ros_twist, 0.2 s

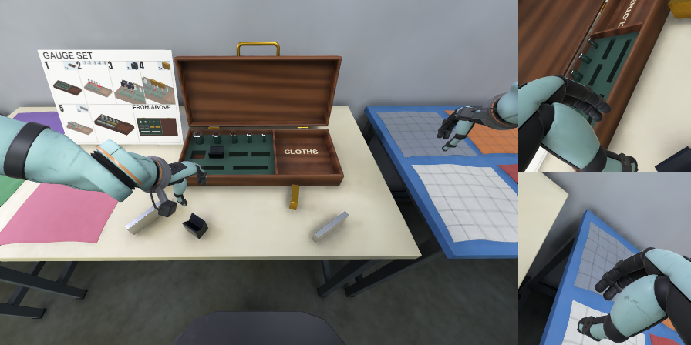R 518 -452 182, 1 0 -100, 94 -34 1, 32, tips 13 17 105, 18 62 105, 4 62 105. L 418 155 112, 1 1 -100, -89 45 -1, 54, tips 13 -6 105, 18 -72 106, 3 -72 106. Base. Head 0 43. Camera 144 -1 517, 63 0 -77, 0 -100 0

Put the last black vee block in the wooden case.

right_twist: {linear: {x: -0.001, y: 0.002, z: 0.001}, angular: {x: 0.00, y: 0.00, z: 0.00}}
right_gripper: {position: 0.032}
right_thumb: {thumb_x: 0.000, thumb_y: 0.000, thumb_z: 0.000}
right_index: {index_x: 0.000, index_y: 0.000, index_z: 0.000}
right_middle: {middle_x: 0.000, middle_y: 0.000, middle_z: 0.000}
left_twist: {linear: {x: -0.097, y: 0.011, z: -0.006}, angular: {x: 0.01, y: 0.00, z: -0.24}}
left_gripper: {position: 0.054}
left_thumb: {thumb_x: 0.000, thumb_y: 0.000, thumb_z: 0.000}
left_index: {index_x: 0.000, index_y: 0.000, index_z: 0.000}
left_middle: {middle_x: 0.000, middle_y: 0.000, middle_z: 0.000}
cmd_vel: {linear: {x: 0.000, y: 0.000}, angular: {z: 0.00}}
head: {pan: 0.00, tilt: 0.00}
